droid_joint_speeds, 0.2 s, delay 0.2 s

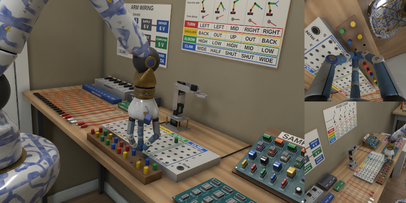R joints 7 23 -8 120 5 37 -138, 438 -93 45, 0 0 -100, -50 87 0, 7, tips 0 -12 146, 10 6 146, -9 5 146. Torso joints 501. Base. Camera -33 -687 415, 62 73 -29, 78 -63 7

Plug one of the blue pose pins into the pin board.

[0.09, 0.35, 0.04, -0.63, 0.02, 0.29, -0.04, 1.00, 0.000, 0.000, 0.000, 0.000, 0.000, 0.000, 0.000, 0.000, 0.000, 0.000, 0.000, 0.000, 0.00]
